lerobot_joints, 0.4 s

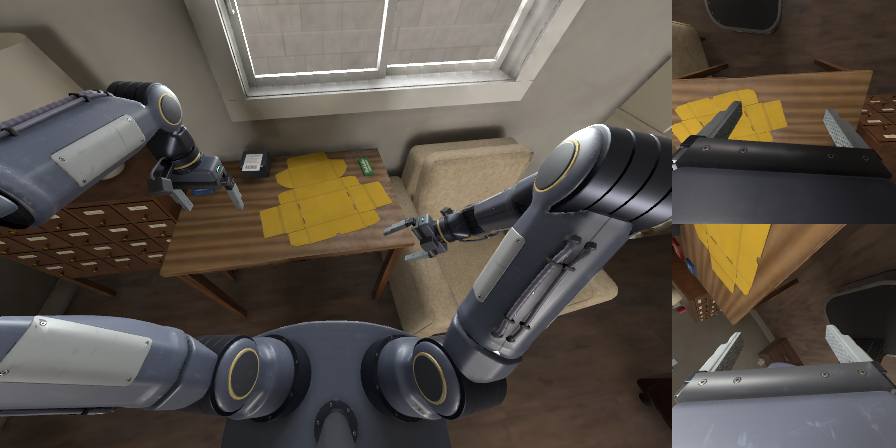R joints -8 28 -39 117 49 61 -38, 385 -190 918, 8 71 -70, -37 -63 -68, 110. L joints -2 2 1 96 -20 83 6, 382 284 1108, 0 0 -100, 0 100 0, 110. Torso joints 502. Base. Head 0 54. Camera 45 0 1505, 58 0 -81, 0 -100 0
{"right_j1.pos": -8.4, "right_j2.pos": 28.1, "right_j3.pos": -38.6, "right_j4.pos": 117.0, "right_j5.pos": 49.1, "right_j6.pos": 61.0, "right_j7.pos": -38.0, "right_grip.pos": 100, "left_j1.pos": -2.2, "left_j2.pos": 2.2, "left_j3.pos": 1.0, "left_j4.pos": 96.4, "left_j5.pos": -20.2, "left_j6.pos": 83.0, "left_j7.pos": 6.0, "left_grip.pos": 100, "t1.pos": 501.5, "forward.pos": 0.0, "left.pos": 0.0, "turn_left.pos": 0.0, "pan.pos": 0.0, "tilt.pos": 54.4}

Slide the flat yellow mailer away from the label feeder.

{"right_j1.pos": -7.5, "right_j2.pos": 28.8, "right_j3.pos": -41.7, "right_j4.pos": 118.5, "right_j5.pos": 53.3, "right_j6.pos": 59.5, "right_j7.pos": -42.5, "right_grip.pos": 100, "left_j1.pos": -2.2, "left_j2.pos": 2.2, "left_j3.pos": 1.1, "left_j4.pos": 96.4, "left_j5.pos": -20.2, "left_j6.pos": 83.1, "left_j7.pos": 6.0, "left_grip.pos": 100, "t1.pos": 501.2, "forward.pos": 0.2, "left.pos": 0.0, "turn_left.pos": 0.0, "pan.pos": 0.0, "tilt.pos": 54.4}
